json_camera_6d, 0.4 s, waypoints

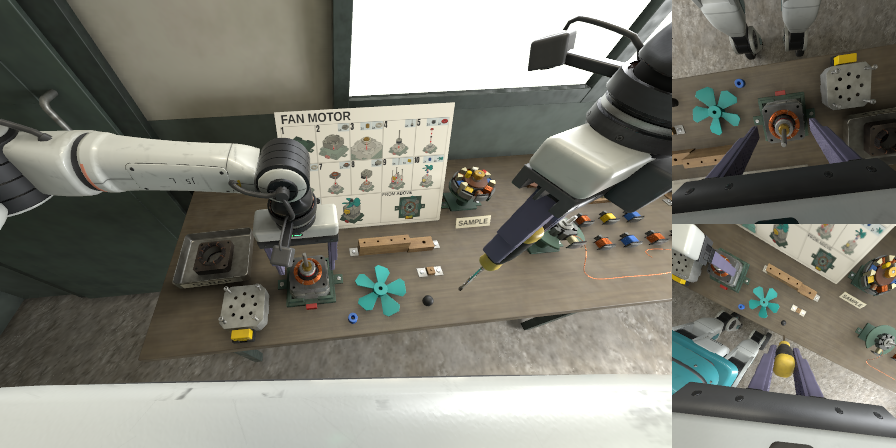R 224 27 314, 0 59 81, 90 -34 25, 29. L -62 86 505, 1 58 81, -99 9 -6, 94. Base. Head -1 54. Camera 1353, 0 -59 -81
{"right": {"position": [0.224, 0.027, 0.314], "rotation": [-0.426, -0.729, 0.535, 0.905, -0.344, 0.252], "gripper": 0.029}, "left": {"position": [-0.062, 0.086, 0.505], "rotation": [0.107, 0.806, -0.582, -0.994, 0.090, -0.058], "gripper": 0.094}, "base": [0.000, 0.000, 0.000], "head": [-0.017, 0.942]}

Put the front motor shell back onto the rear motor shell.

{"right": {"position": [0.224, 0.027, 0.314], "rotation": [-0.426, -0.730, 0.535, 0.905, -0.344, 0.251], "gripper": 0.000}, "left": {"position": [-0.082, 0.053, 0.442], "rotation": [0.107, 0.806, -0.583, -0.994, 0.087, -0.061], "gripper": 0.098}, "base": [0.000, 0.000, 0.000], "head": [-0.017, 0.941]}
